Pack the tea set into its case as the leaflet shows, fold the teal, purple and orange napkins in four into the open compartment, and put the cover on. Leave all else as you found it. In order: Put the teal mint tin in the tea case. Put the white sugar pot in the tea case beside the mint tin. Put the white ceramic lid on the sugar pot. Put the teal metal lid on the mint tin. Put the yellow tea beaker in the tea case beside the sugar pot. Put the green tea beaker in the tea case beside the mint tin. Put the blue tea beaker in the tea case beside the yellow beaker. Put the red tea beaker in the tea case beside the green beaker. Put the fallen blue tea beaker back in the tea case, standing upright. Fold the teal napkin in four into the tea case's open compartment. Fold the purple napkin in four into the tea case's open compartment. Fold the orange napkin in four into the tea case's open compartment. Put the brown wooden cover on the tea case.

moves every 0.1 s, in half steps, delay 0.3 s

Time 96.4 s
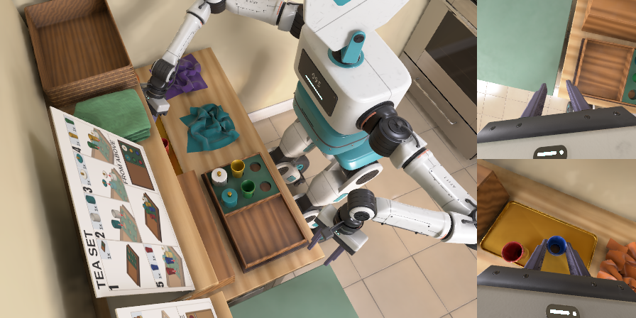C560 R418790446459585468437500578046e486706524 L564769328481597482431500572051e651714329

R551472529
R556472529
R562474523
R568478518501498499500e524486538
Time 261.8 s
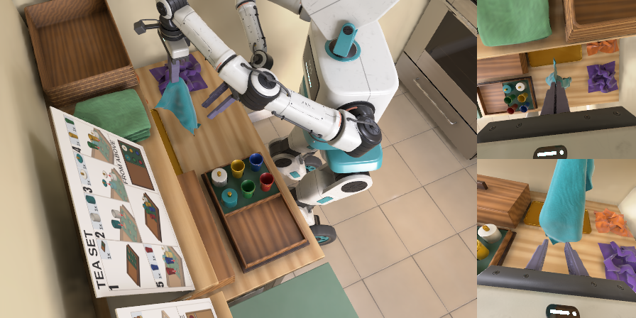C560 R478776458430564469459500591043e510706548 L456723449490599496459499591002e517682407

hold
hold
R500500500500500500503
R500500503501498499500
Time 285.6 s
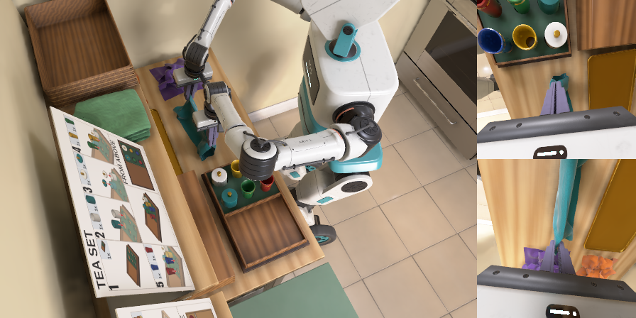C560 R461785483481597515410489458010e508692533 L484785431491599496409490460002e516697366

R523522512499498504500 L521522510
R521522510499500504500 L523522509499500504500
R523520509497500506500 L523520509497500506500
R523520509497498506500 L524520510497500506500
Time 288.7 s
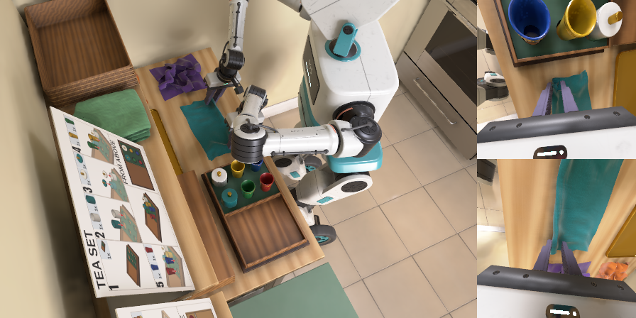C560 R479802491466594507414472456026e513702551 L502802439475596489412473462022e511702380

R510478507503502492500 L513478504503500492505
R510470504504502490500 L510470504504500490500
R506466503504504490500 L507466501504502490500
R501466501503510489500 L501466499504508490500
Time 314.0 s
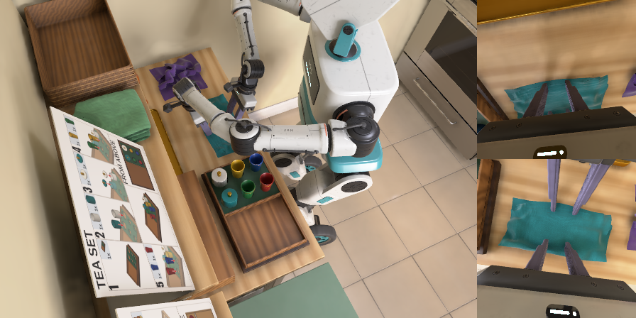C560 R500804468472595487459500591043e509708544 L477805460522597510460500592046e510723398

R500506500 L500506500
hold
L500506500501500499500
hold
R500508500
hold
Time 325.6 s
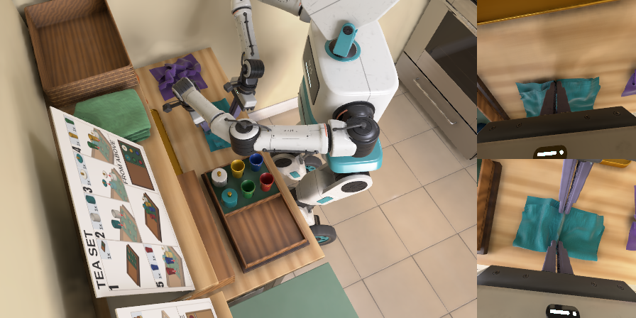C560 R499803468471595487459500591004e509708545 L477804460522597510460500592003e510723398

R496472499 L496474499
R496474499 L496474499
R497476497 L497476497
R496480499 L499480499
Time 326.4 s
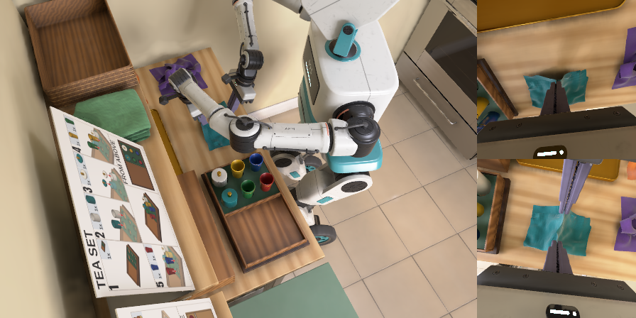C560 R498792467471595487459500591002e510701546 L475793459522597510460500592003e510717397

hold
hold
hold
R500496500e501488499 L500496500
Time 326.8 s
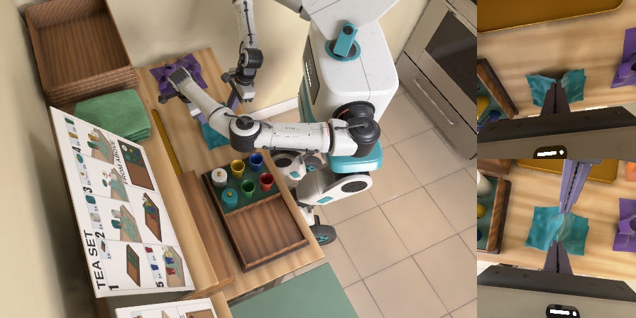C560 R497791467471595487459500591002e510701546 L475792459522597510460500592003e510716397

R500492500e501490496 L499490499
R499482499501502499500e501488499 L497482497
R496474499e503484500 L496474496499502499500
R494464497500504500500e506478500 L494464494
R493458496 L494456494500502500500
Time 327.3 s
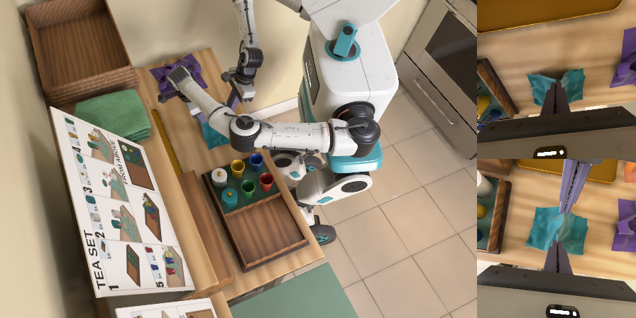C560 R497789467471595487459500591002e511699546 L475790459522597510460500592003e510716397

R493454496 L496454493
R493454496 L496452490500498500500
R494454494501496499500 L497452489500494500500
R493454493501490499500 L499454484500492500500
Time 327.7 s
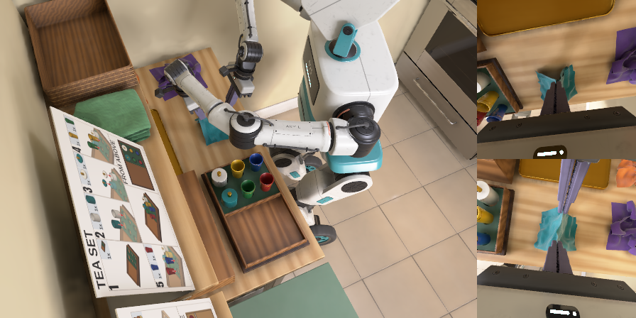C560 R496781466471595488461500592002e512695546 L474782458522597509461500592003e510712397

R494454494500486500500 L500454483499488499500
R496454493499484501500 L502454482499484499500
R494456491500484500500e511478506 L503456480500484500500
R496458490500482500500 L503458477500482500500
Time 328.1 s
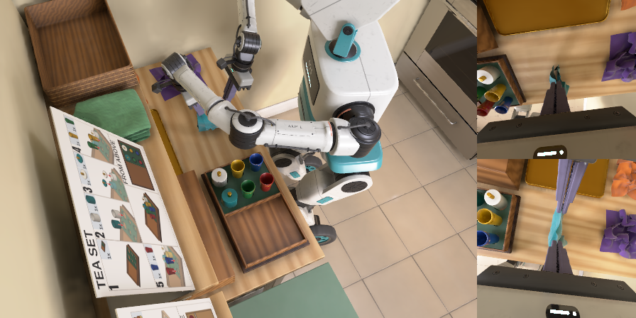C560 R494771465472595487457500590002e513690547 L473772455522597510457500590003e510707394

R496462487500480500500 L507462476501480499500
R496466487500478500500 L509464475501478499500
R497468486500478500500 L510468470500476500500
R499472484500476500500 L514472469499476499500
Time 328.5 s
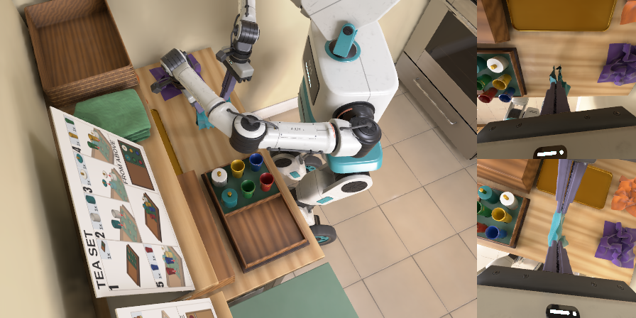C560 R494761463474595483445500584002e516686549 L474762450520597513445500584003e511702387

R499474482500474500500 L514474469499476499500
R500476480500474500500 L516474468500474500500
R500474480500474500500 L514474466500474500500e519480451
R502474482500474500500 L516474468501474499500e519478456
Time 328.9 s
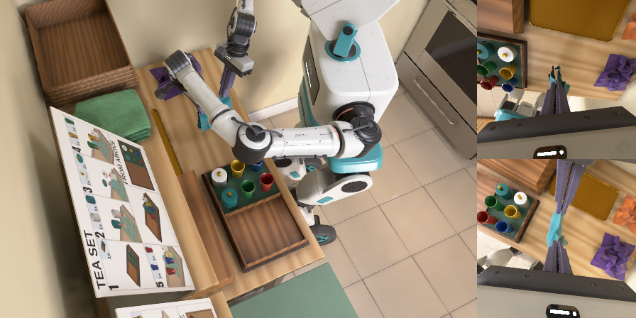C560 R493755461477595479433500574002e517685549 L476756445518597516433500574003e513698377

R499478482500474500500 L516478468501474499500
R500482480500474500500 L517482466499474499500
R502484479500474500500 L519484468499474499500
R503488477500474500500 L522486468500474500500
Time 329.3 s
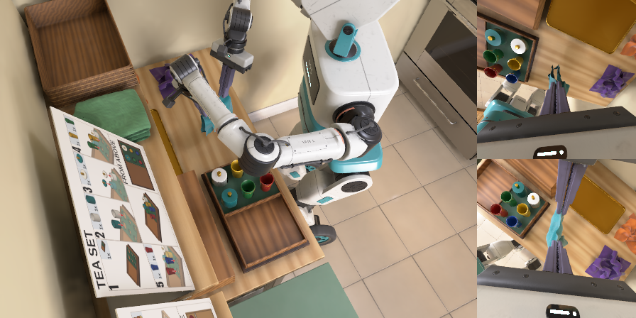C560 R493749456482595475418500558002e516685547 L480750437514597520418500557003e517694367

R502490476500474500500e492500483 L523490469500474500500
R503492475500474500500e493498482 L523492469501474499500
R502492476499474501500 L523492469500474497500
R502492476499476501500 L522492468499476499500
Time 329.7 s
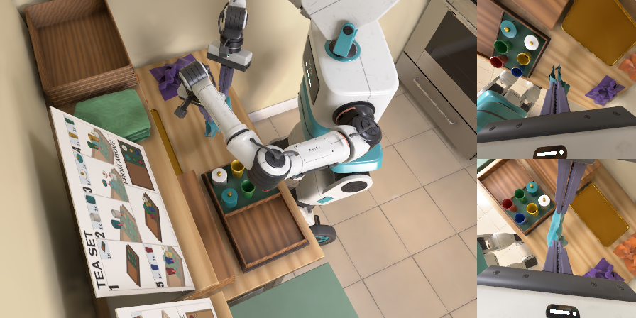C560 R493746451488595472409500540002e514686545 L484746430509597522408500540003e522692357

R500492480500478500500 L519492473500480500500
R502494484500482500500 L514494478500484500500
R503496489500488500500 L509496486499488499500
R500498494500494500500 L506498492499492499500
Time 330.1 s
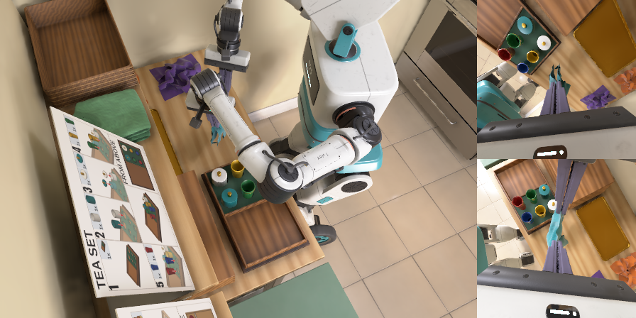C560 R494744446493595470403500522002e512686541 L489745423506597524403500522003e528691348

hold
hold
R500500500
hold
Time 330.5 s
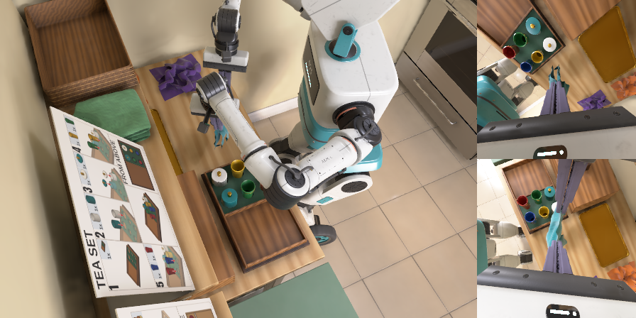C560 R494743444496595469401500515002e511687538 L491744420504597524401501514003e531690344

hold
hold
hold
hold
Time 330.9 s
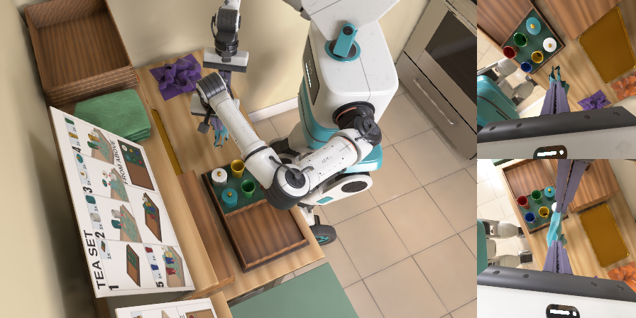C560 R494743444495595469401500515002e511687538 L491744420504597524401501514003e531690344

hold
B500500501
B500500509
B500500522
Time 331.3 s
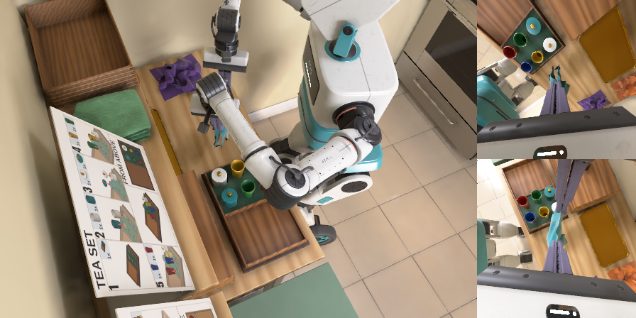C560 R494743444495595469401500515002e511687538 L491744420504597524401501514003e531690344

R500500497 L500500497 B500500536
B500500549
R501500499 B500500559
R501500499500498500500 L501500499 B500500567
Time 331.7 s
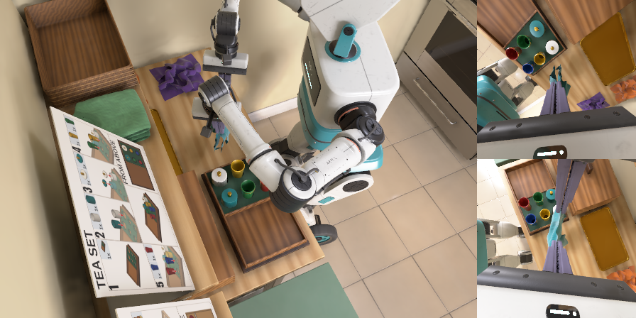C560 R495743440497595469401500510002e508687535 L492744416503597524401501510003e535690342

B500500572
B500500573
B500500571
B500500566
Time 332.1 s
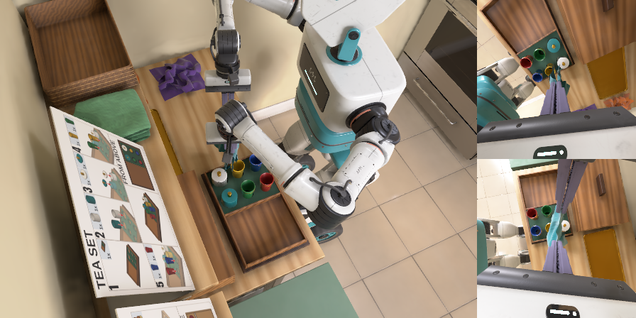C560 R499743421503595469400500491002e496687519 L501744397499597524400501492003e555691333

B500500558
B500500547
B500500535
B500500521
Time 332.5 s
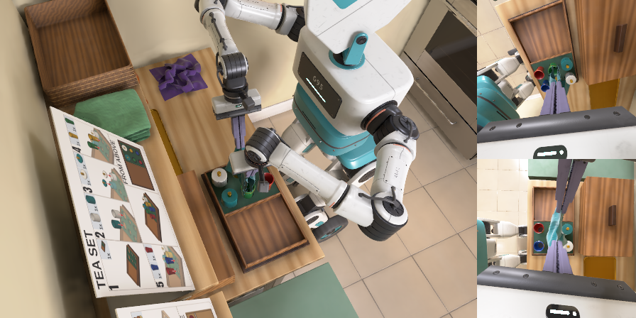C560 R508743401509595471404500470002e484687496 L515744378494597523404501471003e582691327

R499500501 L499500501
R497500503
hold
hold
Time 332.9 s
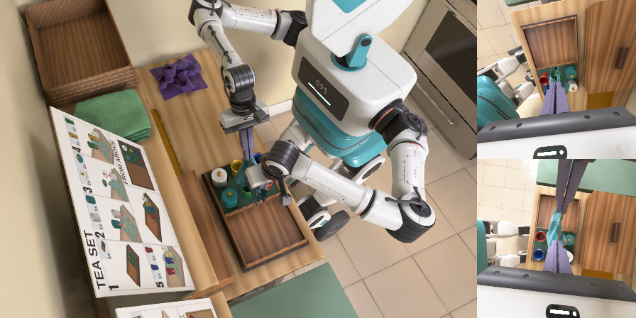C560 R514743393512595472408500462002e480687483 L523744371491597523407501462003e596691326

hold
hold
hold
R503500497 L503502497
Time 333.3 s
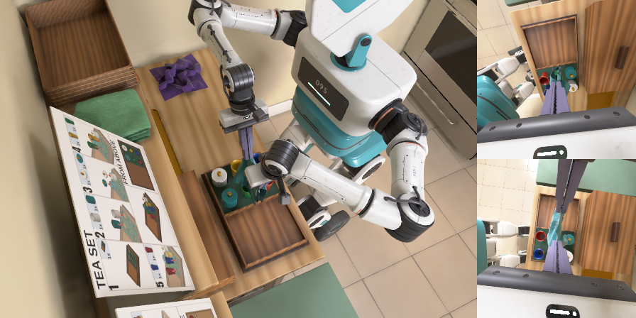C560 R513743394512595471407500462002e480687484 L522744372492597523407501463003e596691327

R506502494 L506502494
R511504489 L513504490
R519508485 L519506485
R526510478 L524508476
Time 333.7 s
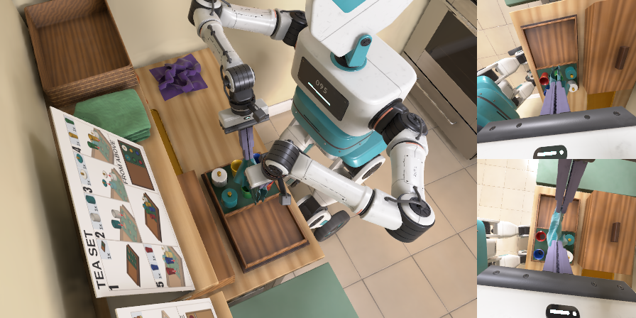C560 R513743393512595471408500462002e480687483 L523744371492597523407501462003e596691326

R530510473 L530510473
R531510472 L531512472500498500500
R533512471 L533512471
R533512471 L533512471
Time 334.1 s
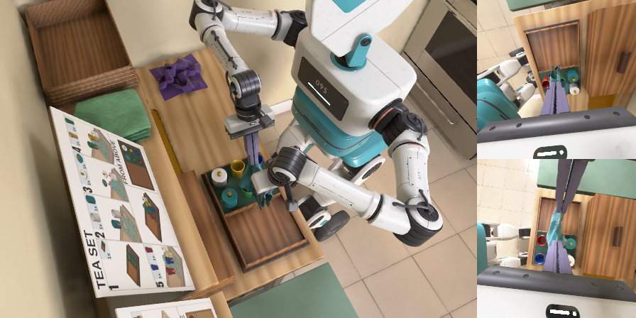C560 R518745389512595472407500462002e481687479 L527745367491597523407501462003e601692325

R533512471500498500500e516496465 L533512471
R531514472e516496468 L531514472
R530518476 L531518475
R528522480 L528524480500498500500
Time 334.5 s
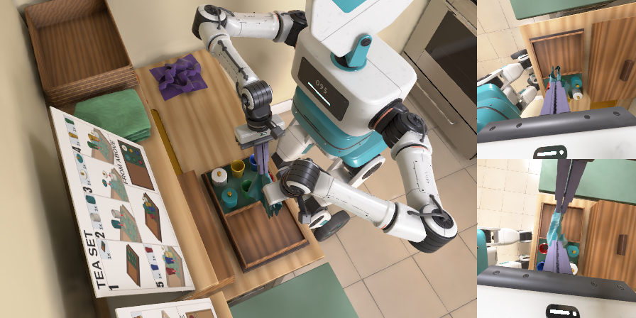C560 R525748383512595472408500462002e484687471 L534748361491597523408500462003e609695322

R528526483 L527528485
R527532488500498500500 L527532488
R526536489 L527534490500498500500
R524536490 L526534492
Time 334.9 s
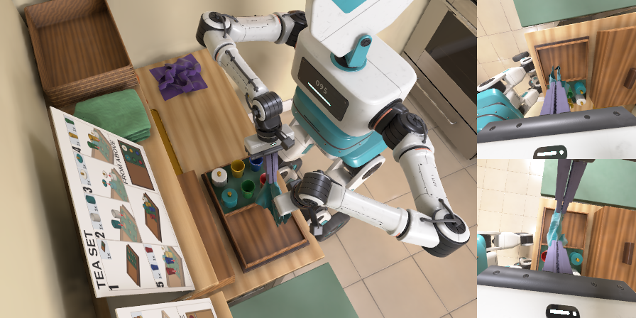C560 R531752378512595472408500461002e487687464 L541753356491597523408500461003e617699321

R524534493499498499500 L524534490e531510500
R518530493 L521530493
R516524496 L517522495
R513516496 L511516494499498499500
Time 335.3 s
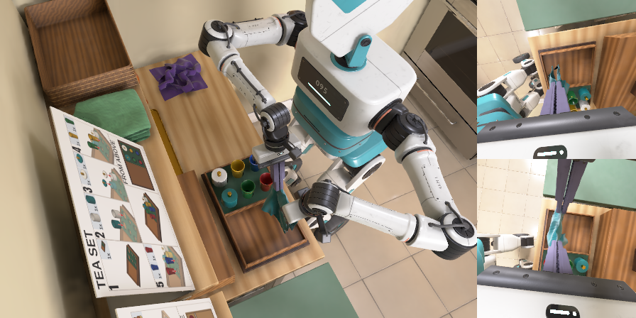C560 R537760376512595472408500460002e489690458 L546760354490597523408500460003e624703320

R507510499 L506510497
R501504499 L503506500
hold
hold
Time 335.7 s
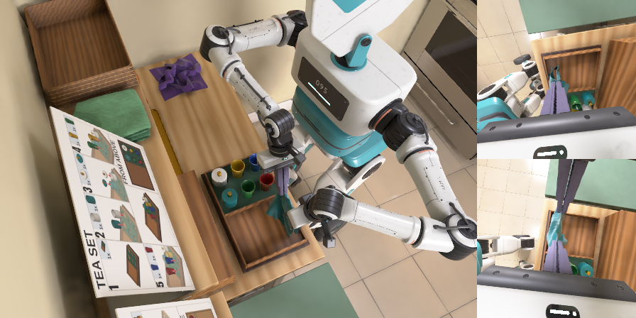C560 R540764375513595472408500460002e489693456 L550765353491597522409500460003e629704320

hold
hold
hold
hold
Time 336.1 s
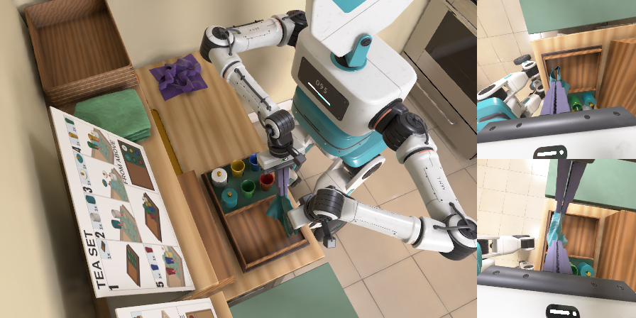C560 R540765374513595472408500460002e489693455 L550765353491597522409500460003e629705320

hold
hold
hold
hold
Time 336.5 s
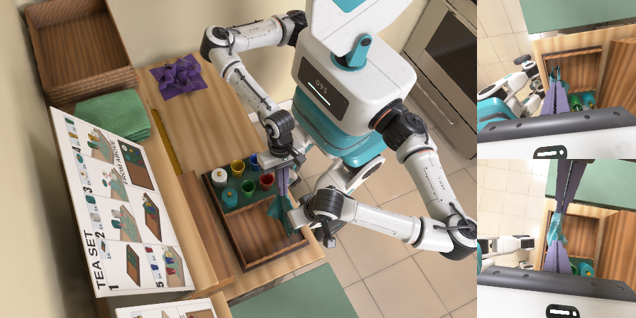C560 R540764374513595472408500460002e489693455 L550765353491597522409500460003e629705320

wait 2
R500502500 L500502500
R500506500 L501506499
R503514500 L503512500
R503518500 L501518501
R501522501e503504494 L500522500
R500526500e500506497 L500524500
R496524499e499508499 L496524499
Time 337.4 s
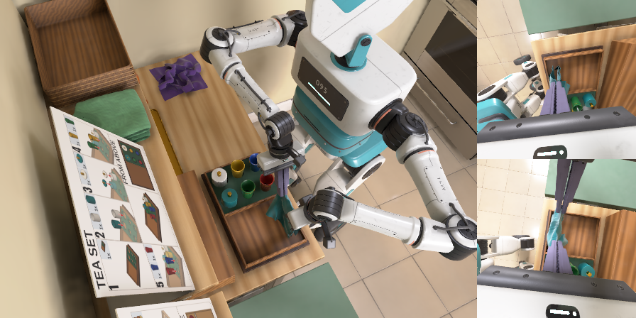C560 R540766374513595472408500460002e489694455 L550767353491597522409500460003e629705320

R490520496 L490522496
R483516494501498499500 L485516493501500499500
R479512493 L480510491
R476508490501498499500 L476508490501500499500
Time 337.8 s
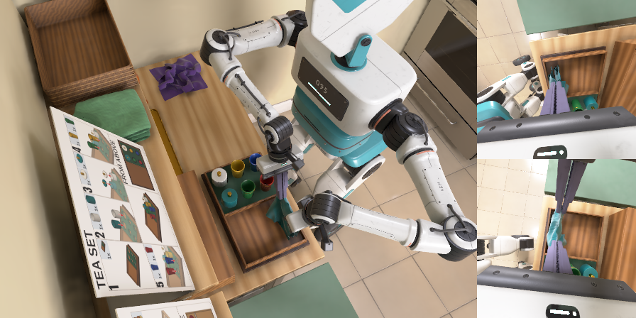C560 R540772374513595472408500460002e489695455 L550772353491597522409501460003e629707320

R475506488501500499500 L475506488500502497500
R475506488501500496500 L475506488500502497500
R475508488 L475506488500500497500
R475510488500498497500 L476510490501500499500
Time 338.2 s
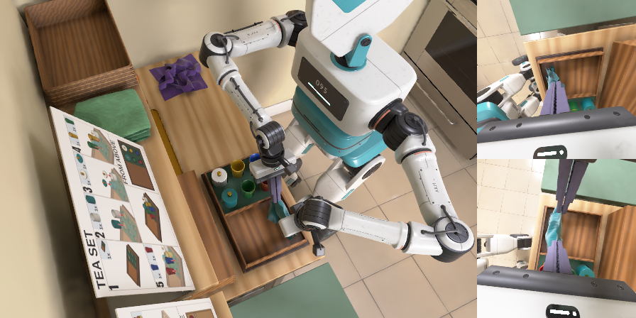C560 R535774372514595473409502459002e488698455 L545775351492597523408502460003e625707320

R476510490500498497500 L476512490503500497500
R479512490501498496500 L479514490501500496500
R480516491503498494500 L479516490501502496500
R480518491 L480518491501502496500e469500503
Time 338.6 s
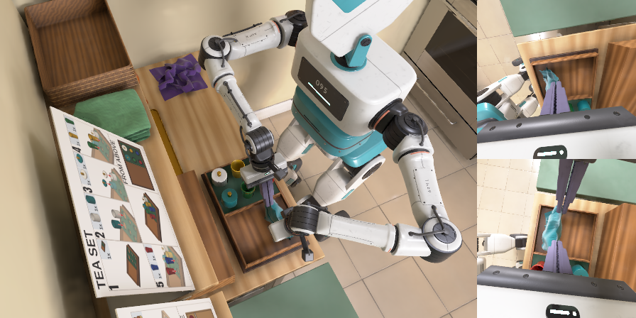C560 R530776370517595474409505458002e487702455 L540776348495597524408505461003e618707320

R482520493501500496500 L482518493501500496500e465498504
R483520491503498494500 L482518493501500496500
R483520491503498494500 L482520490501502496500
R482518490501498496500 L482520490503502494500
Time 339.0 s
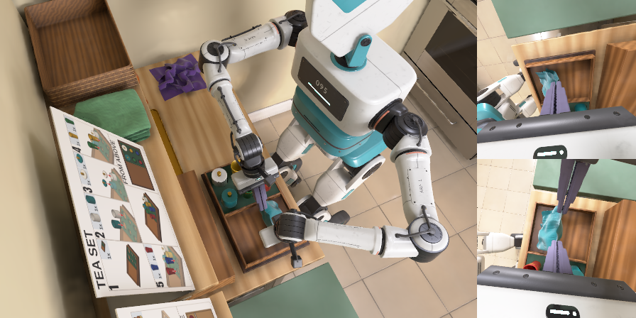C560 R525779368521595475410508457002e487706455 L535780346499597526408509462003e611708320

R482520493501498496500 L482520493503502494500
R482520493503498494500 L483520494501502496500
R483520491 L485520493501500496500
R483518491501498496500 L485520493500500494500
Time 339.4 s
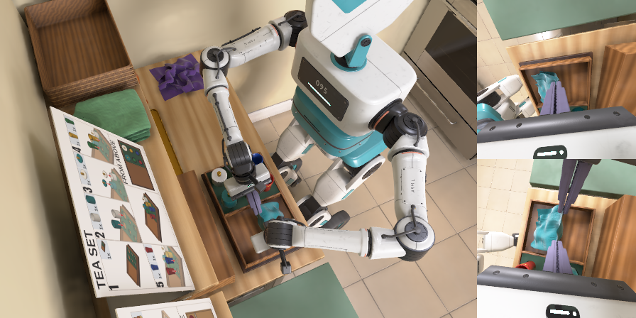C560 R522784366525594477411513456002e487711454 L531784344503596528408514463003e604709321

R483518494503498494500 L485518493501502496500
R484518496 L485518493501502496500
R487518493501498496500 L485518493503500494500
R487518493501498496500e510510485 L485518493503500494500
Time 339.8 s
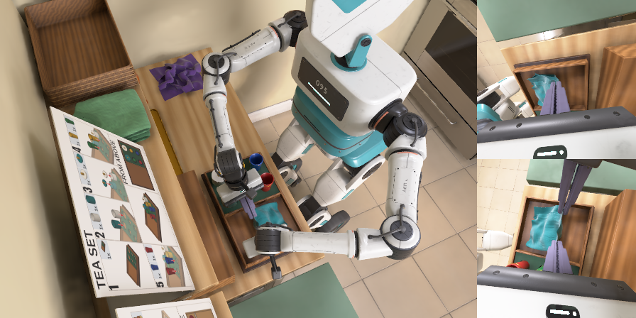C560 R518788364529593480412517455002e488715452 L528789343507595529408518464003e598712322

R486518494503498494500 L486518491501502496500
R486518494 L487518493500502494500
R486520494501500496500 L486518494500502494500
R485518493501500496500 L486518494501502496500
